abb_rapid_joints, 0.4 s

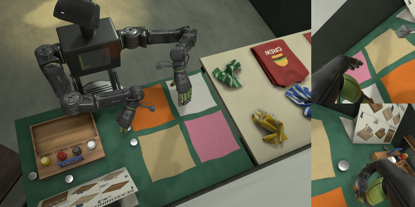R joints 98 -6 -96 83 72 -111 134, 464 57 57, 1 -1 -100, 65 -76 1, 30, tips 15 24 124, 24 70 125, 6 69 125, -10 43 56, -22 42 51. L joints 102 75 -70 118 83 -90 41, 430 330 206, 0 0 -100, -100 0 0, 96, tips 15 12 123, 21 -106 124, 4 -106 125, -13 -107 122, -28 -104 102. Torso joints 281. Base. Camera 862 -83 1216, -37 26 -89, 37 92 11
T_ROB_R: MoveAbsJ [97.8,-6.2,-96.3,82.6,72.1,-111.4,134.1], vmax, fine, tool0;
T_ROB_R: g_MoveTo 30.2;
T_ROB_R: Set_thumb [15.1,24.2,124.0];
T_ROB_R: Set_index [24.5,69.6,125.2];
T_ROB_R: Set_middle [6.5,69.1,125.0];
T_ROB_R: Set_ring [-10.5,43.4,55.5];
T_ROB_R: Set_little [-22.1,41.6,50.8];
T_ROB_L: MoveAbsJ [102.1,75.2,-69.6,117.7,82.7,-89.6,41.4], vmax, fine, tool0;
T_ROB_L: g_MoveTo 96.0;
T_ROB_L: Set_thumb [15.1,12.0,123.1];
T_ROB_L: Set_index [21.1,-105.7,124.2];
T_ROB_L: Set_middle [4.0,-106.2,125.3];
T_ROB_L: Set_ring [-12.5,-106.9,121.6];
T_ROB_L: Set_little [-28.1,-104.4,102.2];
Set_torso [281.2];
Set_base [0.0,0.0,0.0];

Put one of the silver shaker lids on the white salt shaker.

T_ROB_R: MoveAbsJ [105.1,-1.0,-96.3,86.4,78.1,-111.0,131.9], vmax, fine, tool0;
T_ROB_R: g_MoveTo 15.2;
T_ROB_R: Set_thumb [17.1,51.2,115.0];
T_ROB_R: Set_index [22.0,54.8,121.3];
T_ROB_R: Set_middle [6.2,56.1,120.0];
T_ROB_R: Set_ring [-10.7,43.7,55.3];
T_ROB_R: Set_little [-21.5,40.9,51.0];
T_ROB_L: MoveAbsJ [101.9,75.3,-69.7,117.9,82.6,-89.5,41.5], vmax, fine, tool0;
Set_torso [282.6];
